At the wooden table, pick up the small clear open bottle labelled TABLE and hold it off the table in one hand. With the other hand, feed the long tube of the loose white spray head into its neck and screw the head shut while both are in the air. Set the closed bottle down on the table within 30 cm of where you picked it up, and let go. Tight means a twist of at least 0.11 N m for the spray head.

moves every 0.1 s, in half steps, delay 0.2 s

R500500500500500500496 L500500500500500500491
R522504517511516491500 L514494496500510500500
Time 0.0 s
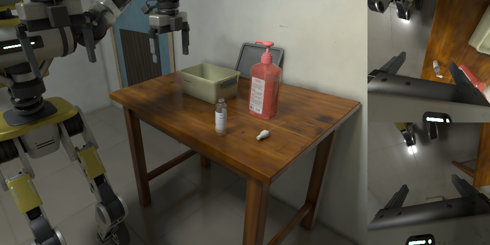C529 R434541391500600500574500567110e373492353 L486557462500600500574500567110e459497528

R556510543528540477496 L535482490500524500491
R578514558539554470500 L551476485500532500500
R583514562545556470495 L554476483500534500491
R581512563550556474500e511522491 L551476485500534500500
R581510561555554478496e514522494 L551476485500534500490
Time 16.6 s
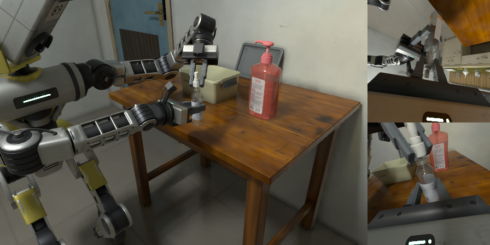C529 R507593449573517566567499426035e406582374 L505576446483570431597500476022e477584524

L500514500e498510499
L500508500
R499500502500500500500
hold
R500498500
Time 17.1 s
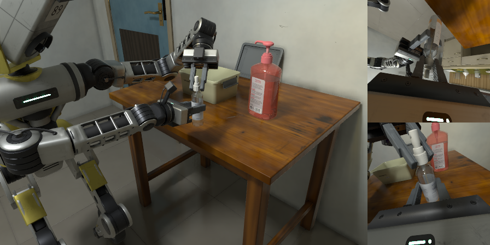C529 R507593449573517566567499426035e406582374 L505578446483570431597500476022e476585525

L500502500500500500520
hold
hold
hold
L500500500503498499500
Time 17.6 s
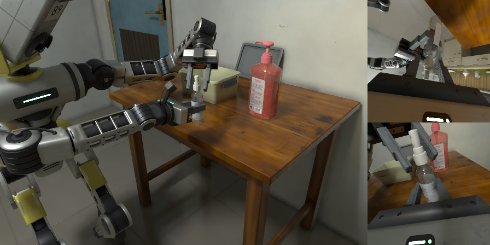C529 R507593449573517566567500426035e406582374 L505579446483570431597500476042e476585525

L500500500521494498500
L500498500541492496500
L499498502551486497500
L499500502552480500500
L499500502551474499500
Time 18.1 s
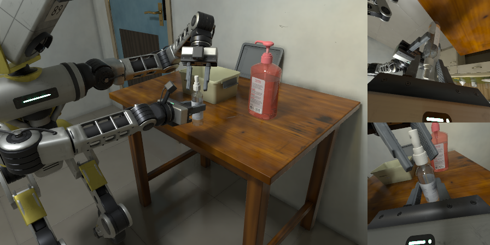C529 R507593449573517566567500426035e406582374 L505579446490589455599504486042e478570524

L499500502551470497500
L501500503550466495500
L500500500546458494500
L500500500528436498500
L500498500510412501500e498480487
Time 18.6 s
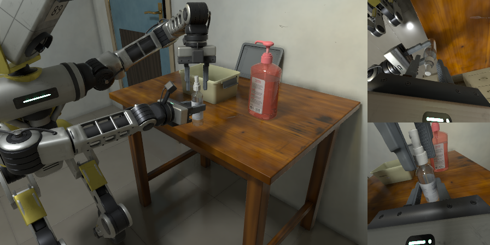C529 R507593449573517566567500426035e406582374 L505579446500600495599501517042e479544513

L501500503499402502500
R500500500 L500500500497400501500
L498500499500400500500
L499500497500400500500
L500500500499400502500
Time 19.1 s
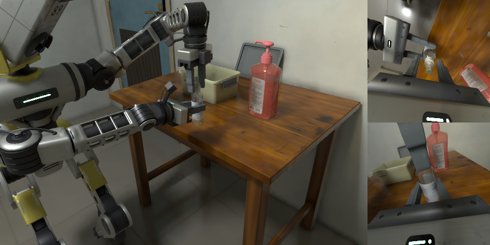C529 R507593449573517566567500426035e406582374 L505579446501600499539500592042e477539512

L500498500499400502500
L500500500500400500500
L500500500500400500500
L500500500499400502500e492488499
L502498501500400500500
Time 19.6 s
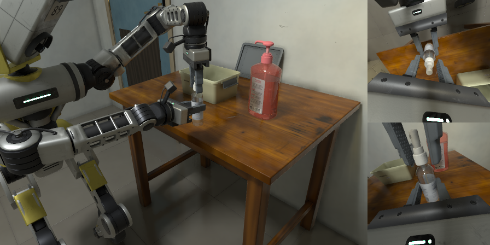C529 R507593449573517566567500426035e406582374 L505579447500600499455501589042e474534511

L500500500500400500500
L498500499500400500500
L500500500498400499500
L500500500500408500500
L500500500499444502500
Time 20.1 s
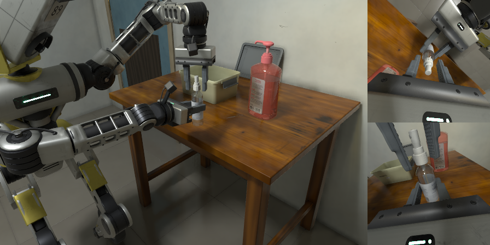C529 R507593449573517566567500426035e406582374 L505578446501600499401501514042e470528510

L500500500500480500500
hold
L500500500
L502500501500502500492
hold
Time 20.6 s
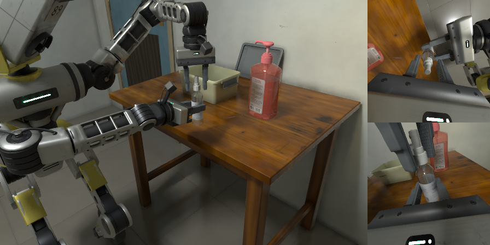C529 R507593449573517566567500426035e406582374 L505578447501600499401501489042e469526510

L501500503
L501500503500500500466
hold
hold
hold
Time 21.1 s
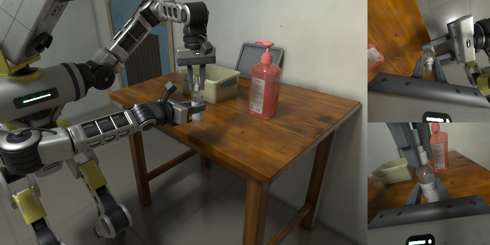C529 R507593449573517566567499426035e406582374 L505578447501600499401501489022e469526510

L500500500500508500500
L500500500500546500500
L500500500500586500500
L500502500500602500500
L500502500500606500500
L500500500501608498500
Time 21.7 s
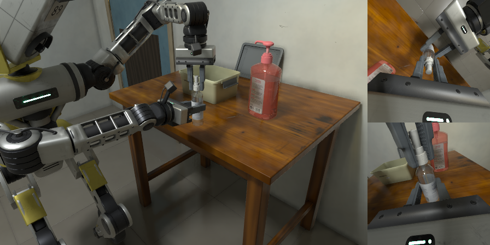C529 R507593449573517566567499426035e406581374 L505578447500600499409501542022e472531511

L502500501499608497500
L502500501498606499500
L502500501501606498500
L500500500499608497500
L500500500499608497500
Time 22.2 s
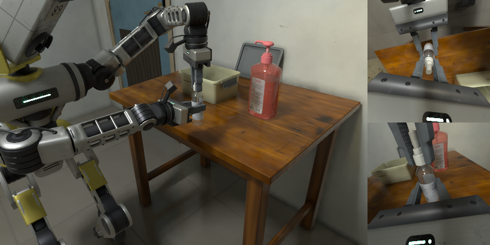C529 R507593449573517566567499426035e406581374 L505579447500600499489501599022e476536512

L501500498499606497500
L501500498499606497500
L501500498498608499500
L500500500498608499500
L501500498498608499500
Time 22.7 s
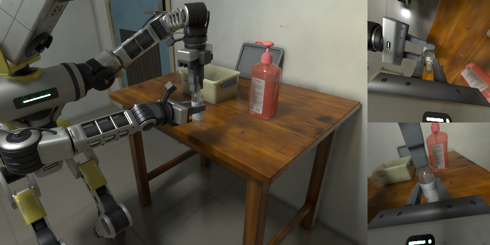C529 R507593449573518566567499426035e406581374 L505579447500600500585500552022e478540512

L501500498498608499500e510520503
L501500498498606499500
L500502500496606499500
L498500499498608499500
R499500502502500501500 L501500498498608499500
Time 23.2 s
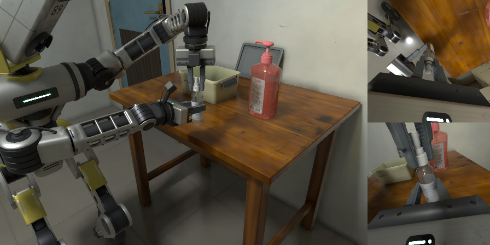C529 R507593449573518566567499426035e406581374 L505579447501600500593499464022e480544512

L501500498497606501500
L500500500497606501500
L498500499498608499500
L499500497498608499500
L499500497498608499500e507514498
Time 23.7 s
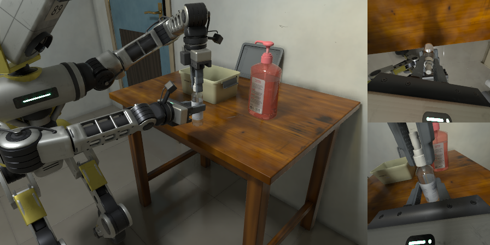C529 R507593449573518566567499426035e406581374 L505579447501600500517500401022e481546512

L500500500500608500500
L500500500499606502500
L500500500499598502500
L500500500498562499500
L500500500498522499500
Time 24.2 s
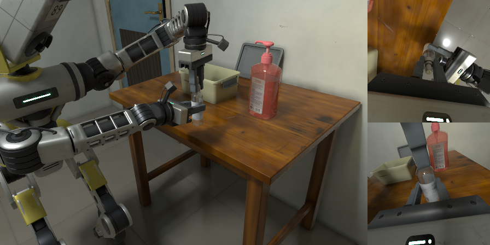C529 R507593449573518566567500426035e406581374 L505579447500600499426500432022e482548511

hold
hold
L500500500500500500512
hold
hold
hold
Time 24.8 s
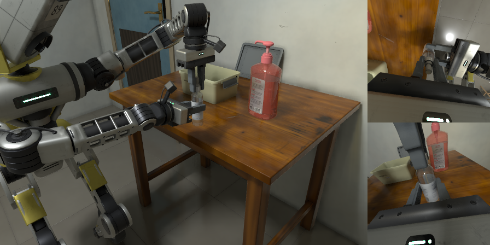C529 R507593449573517566567500426035e406581374 L505579447501600499420500440034e482548512

L498500499500492500500
L498500499500456500500
L500500500499418502500
L500498500499402502500
L500500500500398500500e498496499
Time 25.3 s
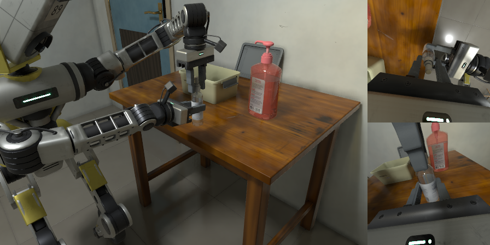C529 R507593449573517566567500426035e406581374 L505579447501600499436500423034e481547512

L500500500500398500500
L502500501499398502500
R500498500 L500498500499398502500
L500500500500398500500e498496499
L500500500500398500500
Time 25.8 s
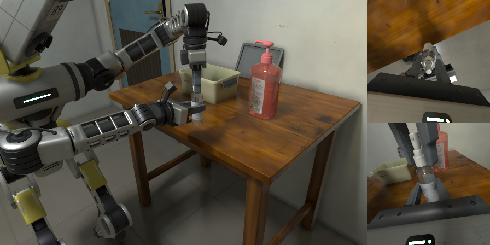C529 R507593449573517566567500426035e406581374 L505579447500600499528499404034e480545512

L500502500499398502500
L500500500499398502500
L500500500501398503500
L500500500501398503500e498494499
L500500500500398500500
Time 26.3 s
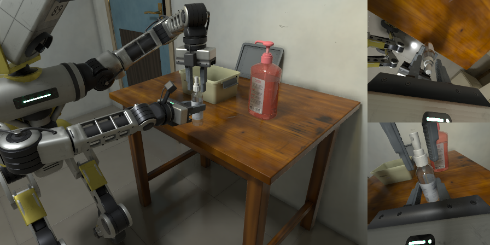C529 R507593449573517566567500426035e406581374 L505579447500600499595499469034e479543512

L500500500500398500500
L498498499500398500500
L500500500499398502500
L500500500499400502500
L500500500500398500500e496492501
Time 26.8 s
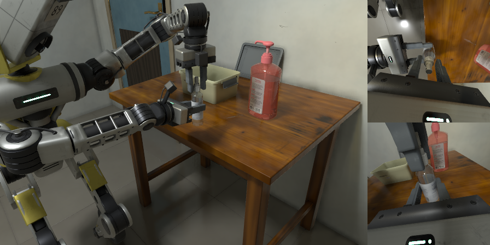C529 R507593449573517566567500426035e406581374 L505579447500600499572500569034e478541512

L500500500500404500500
L500500500500442500500
L500500500500480500500
L500500500
L500500500500502500466
